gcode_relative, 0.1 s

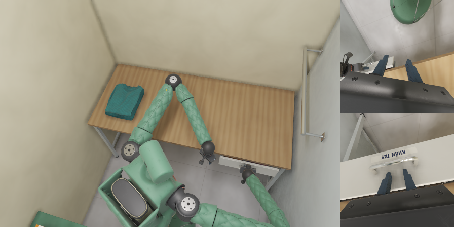R 682 -285 760, 53 30 -79, -50 87 0, 32. L 439 -81 992, 0 0 -100, 3 100 0, 48. Base. Camera -104 -502 2698, 31 44 -84, 72 -69 -10

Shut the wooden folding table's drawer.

T1 G91 G1 X3.8 Y2.1 Z-0.1
